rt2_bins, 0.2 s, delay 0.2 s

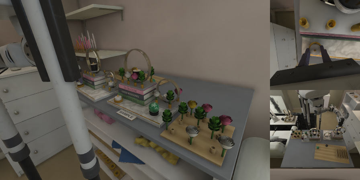R 645 240 59, 25 -7 -97, -27 -96 0, 34. Base. Camera -133 -405 351, 88 26 -39, 25 -96 -7

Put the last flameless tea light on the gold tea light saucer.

0 128 128 125 130 128 128 138 128 128 128
